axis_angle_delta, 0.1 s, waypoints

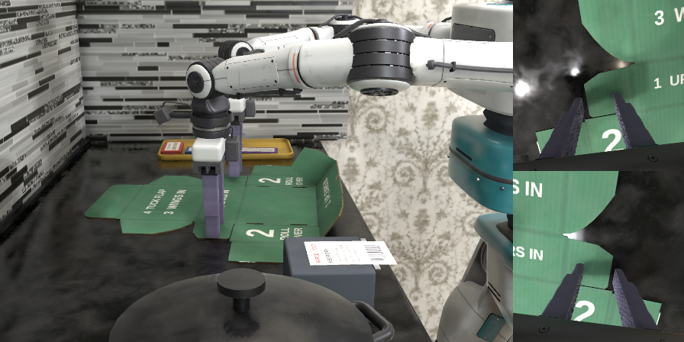R 559 -276 894, 1 7 -100, -10 -99 -7, 45. L 590 64 894, -1 -7 -100, -10 -99 7, 45. Base. Camera 539 1078 1291, -2 -96 -28, -100 2 0

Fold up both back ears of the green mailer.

right position: 0.2 0.2 -0.9; rotation: 0.84 -0.47 -0.28 0.2
left position: 0.2 -0.4 -1.0; rotation: 0.26 -0.88 0.40 0.1
base: 0.0 0.0 0.0
